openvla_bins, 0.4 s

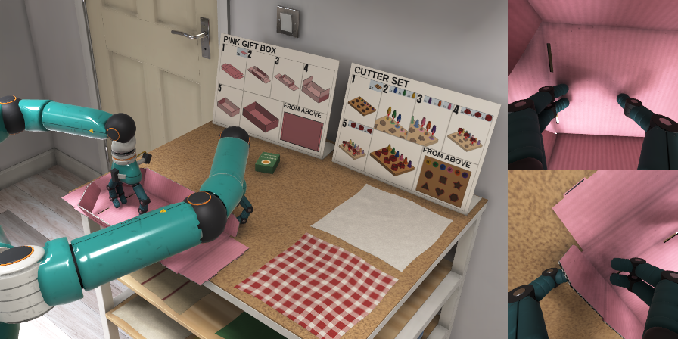R -78 139 1431, -14 86 48, -94 3 -34, 44, tips 0 -31 130, 12 30 130, -12 29 130. L -321 99 1504, -1 85 53, 77 34 -54, 69, tips 0 43 144, 12 -43 145, -12 -43 145. Base. Camera 897, 0 -85 -53

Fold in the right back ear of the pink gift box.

124 128 123 128 133 131 90 128 128 128 128 128 128 128 128 128 128 128 128 128 128 128 150 128 128 128 128 128 128 128 128 128 128 128 128
